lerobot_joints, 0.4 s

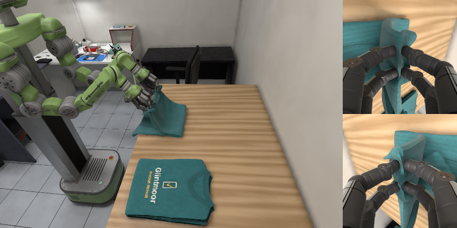R joints -14 4 59 65 136 108 -22, 675 -96 191, 65 -2 -76, -76 2 -65, 1, tips 18 -6 146, 18 11 147, -18 10 146, -18 -7 146. L joints -14 8 54 68 137 109 -25, 679 86 189, 65 -2 -76, 76 -2 65, 3, tips 18 8 147, 18 -11 145, -18 -9 146, -18 9 147. Torso joints 704. Base. Camera 923 -891 809, -13 76 -64, 99 11 -7
{"right_j1.pos": -13.9, "right_j2.pos": 4.4, "right_j3.pos": 59.4, "right_j4.pos": 64.8, "right_j5.pos": 135.5, "right_j6.pos": 107.8, "right_j7.pos": -22.4, "right_grip.pos": 1, "right_thumb_x.pos": 18.0, "right_thumb_y.pos": -6.0, "right_thumb_z.pos": 146.4, "right_index_x.pos": 18.4, "right_index_y.pos": 11.1, "right_index_z.pos": 146.7, "right_middle_x.pos": -18.4, "right_middle_y.pos": 10.3, "right_middle_z.pos": 146.1, "right_ring_x.pos": -18.4, "right_ring_y.pos": -6.6, "right_ring_z.pos": 145.7, "left_j1.pos": -14.0, "left_j2.pos": 7.7, "left_j3.pos": 54.1, "left_j4.pos": 67.8, "left_j5.pos": 136.9, "left_j6.pos": 108.8, "left_j7.pos": -25.5, "left_grip.pos": 3, "left_thumb_x.pos": 18.2, "left_thumb_y.pos": 8.0, "left_thumb_z.pos": 146.7, "left_index_x.pos": 18.4, "left_index_y.pos": -11.3, "left_index_z.pos": 145.0, "left_middle_x.pos": -18.4, "left_middle_y.pos": -8.8, "left_middle_z.pos": 145.5, "left_ring_x.pos": -18.4, "left_ring_y.pos": 8.8, "left_ring_z.pos": 147.1, "t1.pos": 704.2, "forward.pos": 0.0, "left.pos": 0.0, "turn_left.pos": 0.0}

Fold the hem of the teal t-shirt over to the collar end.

{"right_j1.pos": -15.5, "right_j2.pos": -6.2, "right_j3.pos": 57.5, "right_j4.pos": 75.0, "right_j5.pos": 137.2, "right_j6.pos": 100.2, "right_j7.pos": -16.7, "right_grip.pos": 0, "right_thumb_x.pos": 18.2, "right_thumb_y.pos": 24.3, "right_thumb_z.pos": 125.9, "right_index_x.pos": 18.4, "right_index_y.pos": -31.9, "right_index_z.pos": 116.0, "right_middle_x.pos": -18.4, "right_middle_y.pos": -30.9, "right_middle_z.pos": 116.5, "right_ring_x.pos": -18.4, "right_ring_y.pos": 32.3, "right_ring_z.pos": 116.7, "left_j1.pos": -15.0, "left_j2.pos": -3.0, "left_j3.pos": 52.3, "left_j4.pos": 78.0, "left_j5.pos": 139.5, "left_j6.pos": 100.9, "left_j7.pos": -20.9, "left_grip.pos": 0, "left_thumb_x.pos": 18.2, "left_thumb_y.pos": -22.7, "left_thumb_z.pos": 127.3, "left_index_x.pos": 18.4, "left_index_y.pos": 28.3, "left_index_z.pos": 118.7, "left_middle_x.pos": -18.4, "left_middle_y.pos": 32.3, "left_middle_z.pos": 115.6, "left_ring_x.pos": -18.4, "left_ring_y.pos": -32.4, "left_ring_z.pos": 115.7, "t1.pos": 704.3, "forward.pos": -0.1, "left.pos": 0.0, "turn_left.pos": 0.0}
